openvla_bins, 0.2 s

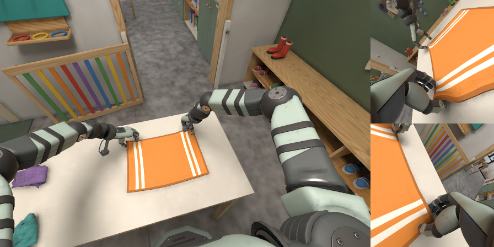R 16 32 816, 11 73 68, -56 -51 65, 40, tips 13 13 105, 18 65 105, 3 66 105, -10 66 102. L -252 88 770, 3 59 81, -83 46 -31, 40, tips 13 -13 105, 17 -66 105, 4 -66 105, -11 -66 102. Base. Head -15 52. Camera 693, 0 -61 -79

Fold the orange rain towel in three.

128 127 128 128 128 128 126 128 128 128 128 128 128 128 128 128 128 128 128 127 128 128 128 128 128 127 128 128 128 128 128 128 128 128 128 128 128 128 128 128 128 128 128
